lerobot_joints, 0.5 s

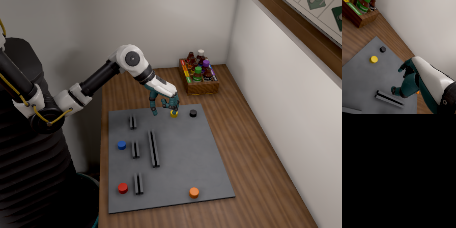R joints 11 3 107 -24 -88 18, 448 -329 103, -11 -21 -97, 88 -48 0, 31, tips 15 15 124, 15 79 125, 7 44 74, -10 41 66, -21 39 60. Torso joints 447. Base. Camera 53 -921 735, 43 60 -67, 83 -56 3
{"j1.pos": 10.5, "j2.pos": 2.8, "j3.pos": 106.8, "j4.pos": -24.4, "j5.pos": -88.1, "j6.pos": 18.4, "grip.pos": 33, "thumb_x.pos": 14.8, "thumb_y.pos": 14.7, "thumb_z.pos": 124.4, "index_x.pos": 15.2, "index_y.pos": 78.7, "index_z.pos": 125.0, "middle_x.pos": 6.6, "middle_y.pos": 43.7, "middle_z.pos": 73.7, "ring_x.pos": -9.7, "ring_y.pos": 40.7, "ring_z.pos": 65.7, "little_x.pos": -21.0, "little_y.pos": 39.1, "little_z.pos": 59.6, "t1.pos": 446.5, "forward.pos": 0.0, "left.pos": 0.0, "turn_left.pos": 0.0}

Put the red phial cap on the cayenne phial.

{"j1.pos": -5.3, "j2.pos": 15.3, "j3.pos": 116.4, "j4.pos": -22.6, "j5.pos": -97.0, "j6.pos": 40.7, "grip.pos": 33, "thumb_x.pos": 14.9, "thumb_y.pos": 14.7, "thumb_z.pos": 124.4, "index_x.pos": 15.2, "index_y.pos": 78.8, "index_z.pos": 125.0, "middle_x.pos": 6.6, "middle_y.pos": 43.7, "middle_z.pos": 73.8, "ring_x.pos": -9.7, "ring_y.pos": 40.6, "ring_z.pos": 65.2, "little_x.pos": -20.7, "little_y.pos": 39.1, "little_z.pos": 59.6, "t1.pos": 446.5, "forward.pos": 0.0, "left.pos": 0.0, "turn_left.pos": 0.0}
